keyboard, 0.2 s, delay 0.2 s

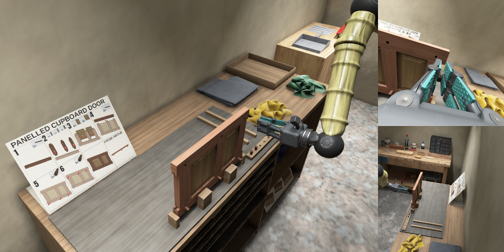R 274 642 841, -75 15 65, 66 0 75, 11. Base. Camera 918, 0 61 79, 100 0 0

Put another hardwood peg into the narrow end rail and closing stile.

> a9 r3 w4 i1 j1 x11
